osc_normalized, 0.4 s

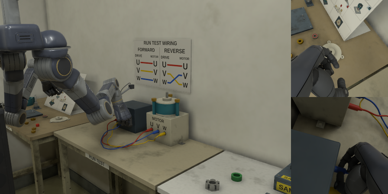R 565 12 809, 37 37 -85, -16 -88 -45, 1, tips 15 36 105, 18 57 108, 7 46 63, -10 43 55, -22 42 51. L 386 398 949, 51 -38 -77, -17 -92 34, 13, tips 17 -27 106, 17 -67 108, 6 -44 74, -10 -40 66, -21 -39 60. Base. Camera -358 -1161 1299, 65 72 -22, 74 -68 -3

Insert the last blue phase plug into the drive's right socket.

[-0.030, -0.002, -0.007, 0.000, 0.000, 0.000, 0.99, 0.000, 0.000, 0.000, 0.000, 0.000, 0.000, 0.000, 0.000, 0.000, 0.000, 0.000, 0.000, 0.000, 0.000, 0.000, 0.002, 0.000, -0.001, 0.000, 0.000, 0.000, 0.73, 0.000, 0.000, 0.000, 0.000, 0.000, 0.000, 0.000, 0.000, 0.000, 0.000, 0.000, 0.000, 0.000, 0.000, 0.000, 0.000, 0.000, 0.000]
